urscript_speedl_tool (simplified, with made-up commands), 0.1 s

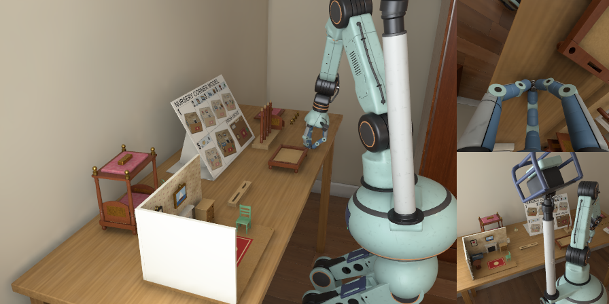R 318 648 1545, -16 99 6, -91 -17 37, 9, tips 0 -12 146, 11 7 146, -11 6 146. Base. Camera 666, -1 40 92, 100 2 0

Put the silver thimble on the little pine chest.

speedl(in_tool([0.000, 0.000, 0.000, 0.00, 0.00, 0.00]), a=5)
rq_move(255)
set_thumb([0.000, 0.000, 0.000])
set_index([0.000, 0.000, 0.000])
set_middle([0.000, 0.000, 0.000])
set_base([0.000, 0.000, 0.00])
